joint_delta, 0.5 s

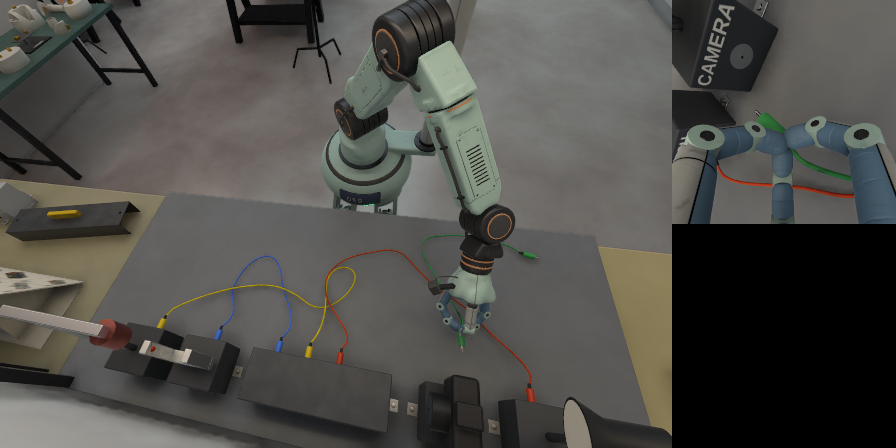R joints -40 23 111 94 -31 115, 495 290 60, 66 -2 -75, -75 4 -66, 1, tips 0 -6 130, 9 3 134, -9 3 133. Torso joints 205. Base. Camera 683 114 753, -51 -18 -84, -18 98 -9

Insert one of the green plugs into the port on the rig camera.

R559552438467526496510t500513490i478488478m522488479 B500500500
